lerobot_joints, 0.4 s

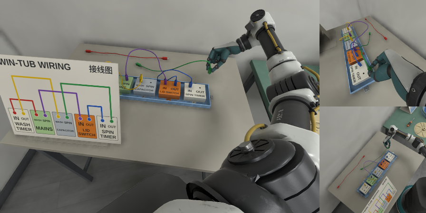R joints 28 71 60 108 -93 -13, 397 -560 123, -20 65 -74, 98 13 -15, 1, tips 16 35 124, 16 58 126, 7 45 63, -10 43 56, -22 41 51. Torso joints 315. Base. Camera 82 -50 557, 48 -36 -80, -56 -83 3
{"j1.pos": 28.1, "j2.pos": 71.2, "j3.pos": 59.6, "j4.pos": 108.5, "j5.pos": -93.5, "j6.pos": -13.0, "grip.pos": 1, "thumb_x.pos": 15.6, "thumb_y.pos": 35.2, "thumb_z.pos": 124.0, "index_x.pos": 16.3, "index_y.pos": 58.1, "index_z.pos": 125.9, "middle_x.pos": 6.7, "middle_y.pos": 45.1, "middle_z.pos": 63.1, "ring_x.pos": -10.0, "ring_y.pos": 42.7, "ring_z.pos": 56.1, "little_x.pos": -22.0, "little_y.pos": 41.4, "little_z.pos": 51.1, "t1.pos": 314.8, "forward.pos": 0.0, "left.pos": 0.0, "turn_left.pos": 0.0}

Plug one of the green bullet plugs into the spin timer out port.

{"j1.pos": 17.2, "j2.pos": 71.9, "j3.pos": 58.2, "j4.pos": 125.0, "j5.pos": -86.8, "j6.pos": -22.8, "grip.pos": 0, "thumb_x.pos": 16.6, "thumb_y.pos": 44.2, "thumb_z.pos": 121.0, "index_x.pos": 17.3, "index_y.pos": 48.1, "index_z.pos": 121.9, "middle_x.pos": 6.7, "middle_y.pos": 45.2, "middle_z.pos": 63.1, "ring_x.pos": -10.1, "ring_y.pos": 42.9, "ring_z.pos": 55.9, "little_x.pos": -21.3, "little_y.pos": 41.4, "little_z.pos": 51.7, "t1.pos": 314.8, "forward.pos": 0.0, "left.pos": -0.1, "turn_left.pos": 0.0}
